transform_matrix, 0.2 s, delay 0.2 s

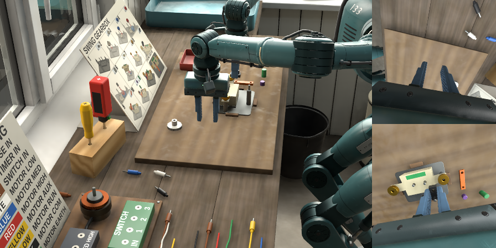R 453 -29 104, 0 0 -100, -2 -100 0, 15. L 491 305 143, -1 0 -100, 100 0 -1, 32. Base. Camera 288 1635 973, 16 -83 -54, -98 -18 -2
right matrix: 1.000 -0.021 0.005 0.453 -0.021 -1.000 0.003 -0.029 0.005 -0.004 -1.000 0.104; gripper: 0.015
left matrix: 0.002 1.000 -0.013 0.491 1.000 -0.002 0.004 0.305 0.004 -0.013 -1.000 0.143; gripper: 0.032
base: 0.000 0.000 0.000

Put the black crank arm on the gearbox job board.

right matrix: 1.000 -0.013 -0.003 0.435 -0.013 -1.000 0.008 -0.117 -0.003 -0.008 -1.000 0.086; gripper: 0.000
